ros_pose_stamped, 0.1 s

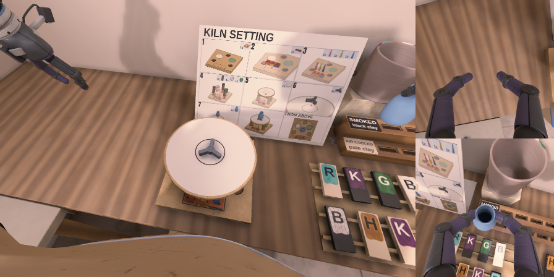R 463 -377 230, 54 12 -83, 24 -97 2, 30, tips 0 -23 146, 0 23 146. L 402 427 188, 25 -4 -97, -18 -98 0, 45, tips 0 31 146, 0 -31 147. Base. Camera 96 13 478, 55 10 -83, 18 -98 0
right_pose: {position: {x: 0.4632, y: -0.3766, z: 0.2301}, orientation: {x: -0.951, y: -0.117, z: -0.287, w: 0.025}}
right_gripper: {position: 0.0298}
right_thumb: {thumb_x: 0.0000, thumb_y: -0.0229, thumb_z: 0.1456}
right_index: {index_x: 0.0000, index_y: 0.0235, index_z: 0.1462}
left_pose: {position: {x: 0.4017, y: 0.4272, z: 0.1876}, orientation: {x: 0.988, y: -0.088, z: 0.128, w: 0.011}}
left_gripper: {position: 0.0451}
left_thumb: {thumb_x: 0.0000, thumb_y: 0.0309, thumb_z: 0.1463}
left_index: {index_x: 0.0000, index_y: -0.0307, index_z: 0.1467}
base: {forward: 0.0000, left: 0.0000, turn_left: 0.000}

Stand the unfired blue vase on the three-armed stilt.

right_pose: {position: {x: 0.4435, y: -0.3203, z: 0.2349}, orientation: {x: -0.939, y: -0.193, z: -0.277, w: 0.063}}
right_gripper: {position: 0.0148}
right_thumb: {thumb_x: 0.0000, thumb_y: -0.0150, thumb_z: 0.1431}
right_index: {index_x: 0.0000, index_y: 0.0105, index_z: 0.1423}
left_pose: {position: {x: 0.4018, y: 0.4274, z: 0.1874}, orientation: {x: 0.988, y: -0.088, z: 0.128, w: 0.011}}
left_gripper: {position: 0.0449}
left_thumb: {thumb_x: 0.0000, thumb_y: 0.0312, thumb_z: 0.1465}
left_index: {index_x: 0.0000, index_y: -0.0307, index_z: 0.1468}
base: {forward: -0.0001, left: 0.0001, turn_left: 0.000}
